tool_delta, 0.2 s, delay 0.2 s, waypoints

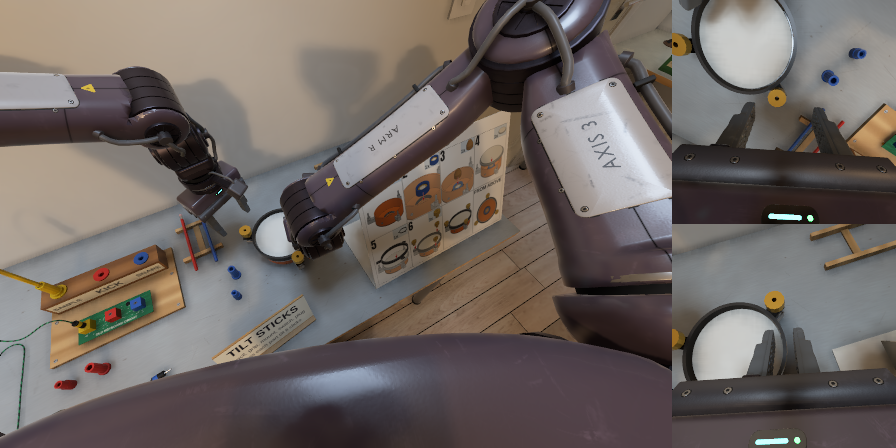R -66 523 351, -19 73 66, 96 0 27, 20. L -227 483 319, 7 100 0, -55 4 -83, 63. Base. Camera 1426, 0 85 53, 100 0 0

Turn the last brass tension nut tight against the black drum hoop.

R505504463500499500540 L506526494508516472503 B500500500
